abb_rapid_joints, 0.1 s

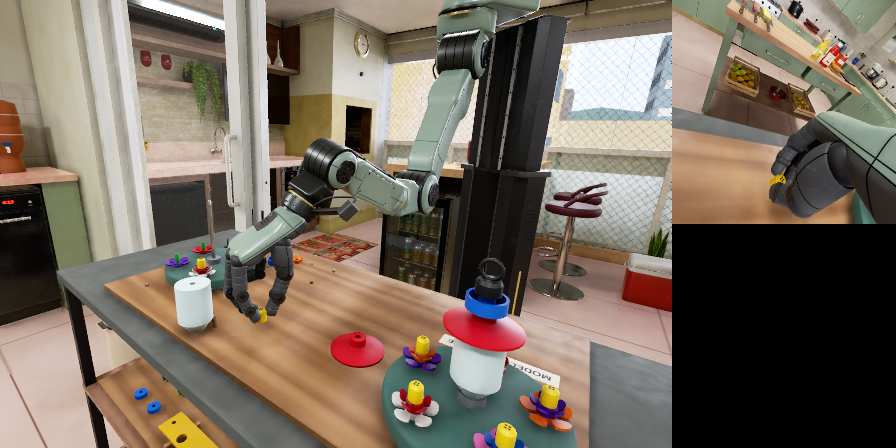R joints -32 28 84 -17 -78 27, 671 326 67, 1 0 -100, 100 7 1, 7, tips 20 41 148, 30 68 150, 8 67 150, -13 49 74. Torso joints 715. Base. Camera 725 826 345, -33 -91 -26, -94 33 3
MoveAbsJ [-32.4,27.7,83.5,-17.1,-77.7,26.8], vmax, fine, tool0;
g_MoveTo 7.4;
Set_thumb [19.8,40.8,148.4];
Set_index [30.5,68.2,149.6];
Set_middle [8.4,66.5,149.8];
Set_ring [-13.2,48.7,74.4];
Set_torso [715.3];
Set_base [0.0,0.0,0.0];

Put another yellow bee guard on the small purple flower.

MoveAbsJ [-27.3,22.8,93.2,-11.3,-80.6,16.9], vmax, fine, tool0;
g_MoveTo 0.0;
Set_thumb [20.8,47.8,146.4];
Set_index [29.9,65.4,148.7];
Set_middle [7.6,62.7,148.8];
Set_ring [-13.2,48.7,71.4];
Set_base [0.1,0.0,0.0];
